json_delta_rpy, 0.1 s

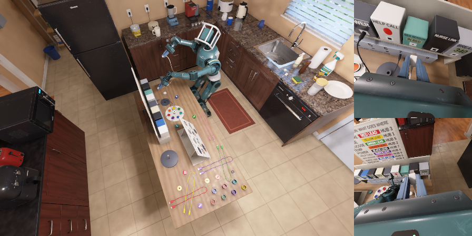R 541 -6 476, 84 20 -51, 23 -97 0, 17. L 683 151 187, 76 7 -65, 10 -100 1, 17. Base. Camera 748 1462 1508, -9 -53 -84, -95 29 -8

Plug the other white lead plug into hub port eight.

{"right": {"grip": 0.00}, "left": {"position": {"x": 7.9, "y": -1.4, "z": -26.5}, "rotation": {"roll": -0.4, "pitch": 2.2, "yaw": 0.0}, "grip": 0.00}}
